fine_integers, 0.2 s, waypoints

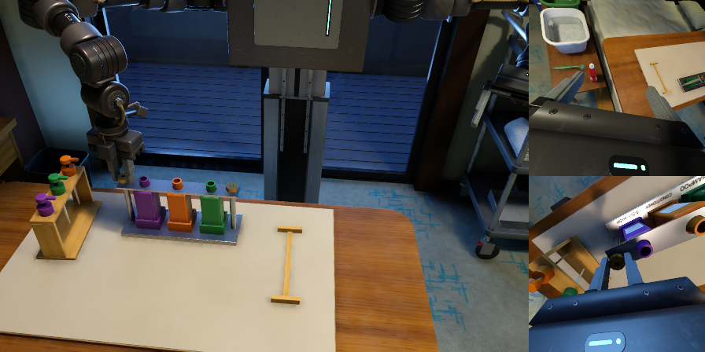R 482 -364 158, 0 -1 -100, 21 98 -1, 26. L 480 429 346, 69 -34 -64, -42 -91 3, 110. Base. Camera 1289 56 820, -79 -9 -61, -12 99 1
48175,-36446,15792,-3251,-31238,93,2646,48016,42882,34641,26077,-5602,12171,11000,0,0,0

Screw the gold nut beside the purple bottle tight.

48088,-36453,15780,5479,-30953,85,3428,47977,42820,34658,26077,-5606,12180,11000,-6,0,0
